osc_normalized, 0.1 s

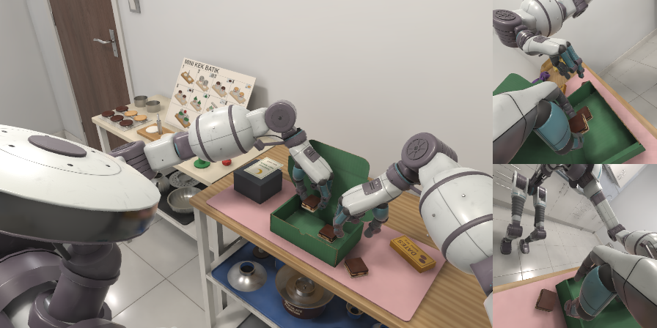R 733 -126 121, 12 11 -99, -65 76 1, 28, tips 21 24 153, 22 92 155, 9 54 93. L 791 32 105, 11 -1 -99, 0 100 -1, 19, tips 22 -31 153, 23 -85 154, 9 -55 81. Base. Camera 54 -395 750, 62 57 -53, 67 -74 -1

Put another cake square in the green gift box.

[-0.011, -0.041, -0.077, -0.008, 0.012, 0.111, 0.52, 0.000, 0.000, 0.000, 0.000, 0.000, 0.000, 0.000, 0.000, 0.000, 0.000, 0.000, 0.000, 0.000, 0.000, 0.000, 0.92, 0.000, 0.000, 0.000, 0.000, 0.000, 0.000, 0.000, 0.000, 0.000, 0.000, 0.000, 0.000]
